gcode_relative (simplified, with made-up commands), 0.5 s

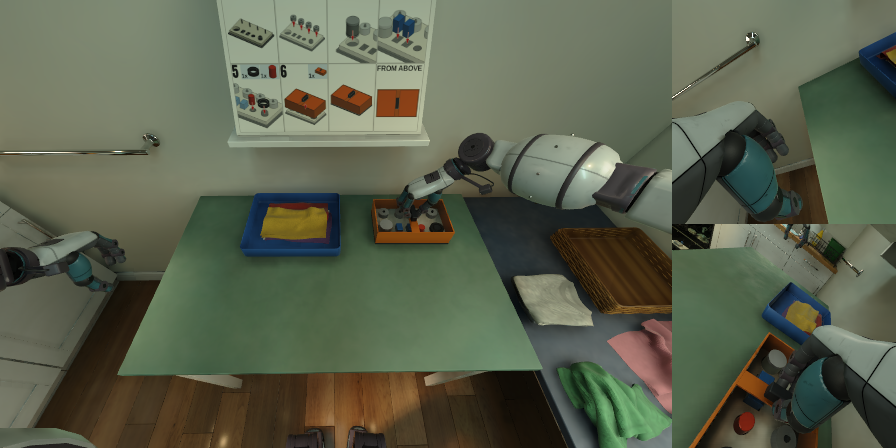R 691 -258 88, 2 4 -100, -2 100 4, 13, tips 22 41 153, 30 74 154, 6 74 154. L 439 549 161, -1 -1 -100, -97 -26 1, 56, tips 22 -19 154, 30 -96 155, 6 -96 155. Base. Head 0 52. Camera 169 0 693, 62 0 -79, 0 -100 0

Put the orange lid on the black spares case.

T1 G91 G1 X0.1 Y0.4 Z3.1 A0.0 B0.0 C0.0 S31.7
T1 M100 (thumb) -0.6 -18.4 2.3
T1 M100 (index) 0.1 15.8 1.8
T1 M100 (middle) -0.1 13.4 1.4
